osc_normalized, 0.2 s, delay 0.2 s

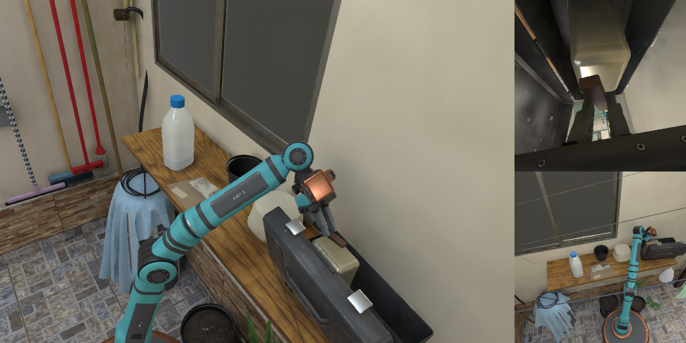R 141 -617 1442, -48 -53 -70, 74 -67 -1, 19. Camera -569 -416 2133, 80 2 -60, 11 -99 11

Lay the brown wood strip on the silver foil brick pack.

[-0.007, -0.007, -0.059, 0.000, 0.000, 0.000, 1.00]
